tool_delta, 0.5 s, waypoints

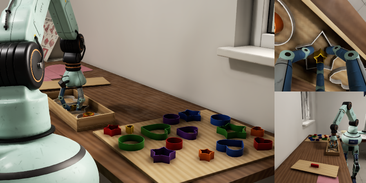R -243 453 1440, 0 100 1, -65 -1 76, 34, tips 0 -25 146, 20 12 146, -22 13 147. Base. Camera 1325, 0 26 97, 100 0 0

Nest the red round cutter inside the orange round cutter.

R499494470500500500499t500500500i500500500m501500500 B500500500
